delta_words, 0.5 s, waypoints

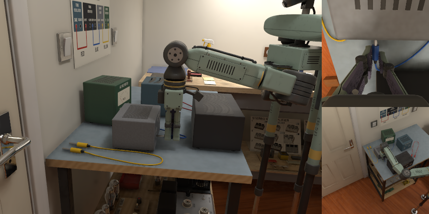R 48 334 764, 1 100 0, 8 0 100, 13. Base. Camera 386, 1 31 95, 100 -4 0

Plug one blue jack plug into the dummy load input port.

R left 9 away 1 tipaway 0 close 13 B500500500
